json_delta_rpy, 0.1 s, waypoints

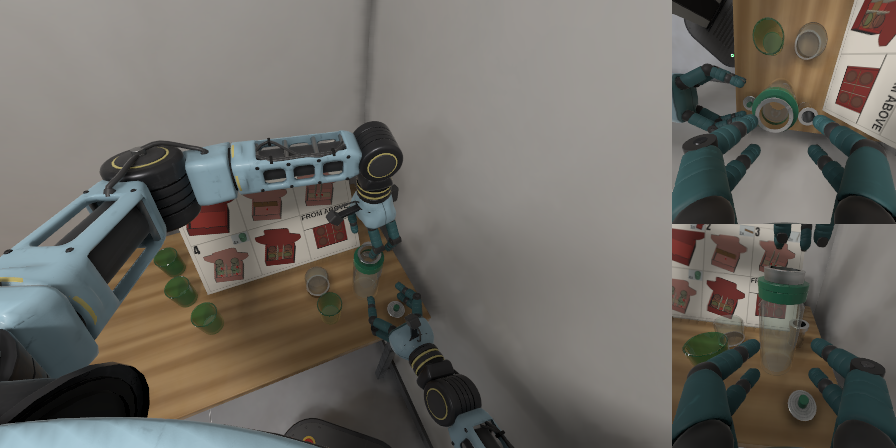R 433 -21 92, 76 60 -27, 64 -76 11, 52, tips 18 -32 131, 19 36 131, -19 36 131, -19 -36 131. L 508 37 206, 0 -5 -100, 72 69 -3, 56, tips 19 37 131, 19 -35 131, -19 -34 131, -19 35 131. Base. Head 16 52. Camera 146 -2 722, 58 18 -79, 28 -96 -2

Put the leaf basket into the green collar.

{"right": {"position": {"x": 7.7, "y": -13.9, "z": -10.3}, "rotation": {"roll": -13.9, "pitch": 11.4, "yaw": 2.5}, "grip": 0.28, "thumb": {"thumb_x": 0.0, "thumb_y": 11.0, "thumb_z": 0.0}, "index": {"index_x": 0.0, "index_y": -12.0, "index_z": 0.0}, "middle": {"middle_x": 0.0, "middle_y": -12.0, "middle_z": 0.0}, "ring": {"ring_x": 0.0, "ring_y": 12.0, "ring_z": 0.0}}, "left": {"position": {"x": 24.6, "y": 4.2, "z": 1.5}, "rotation": {"roll": -1.9, "pitch": 1.5, "yaw": 31.0}, "grip": 0.45, "thumb": {"thumb_x": 0.0, "thumb_y": 1.0, "thumb_z": 0.0}, "index": {"index_x": 0.0, "index_y": -3.0, "index_z": 0.0}, "middle": {"middle_x": 0.0, "middle_y": -4.0, "middle_z": 0.0}, "ring": {"ring_x": 0.0, "ring_y": 3.0, "ring_z": 0.0}}, "base": {"forward": 0.3, "left": -0.4, "turn_left": 0.1}, "head": {"pan": 0.6, "tilt": 0.2}}
